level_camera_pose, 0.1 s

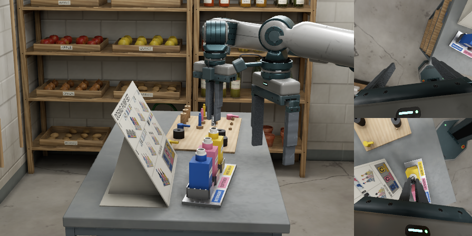R 116 492 1765, 0 100 0, 80 0 -60, 15. L 214 425 1250, 0 100 0, -36 0 93, 128. Base. Camera 679, 0 27 96, 100 0 0
R529623691500600500580500440015 L554606563500600500464500593128 B500500500

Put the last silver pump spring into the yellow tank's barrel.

R529625691500600500580500440000
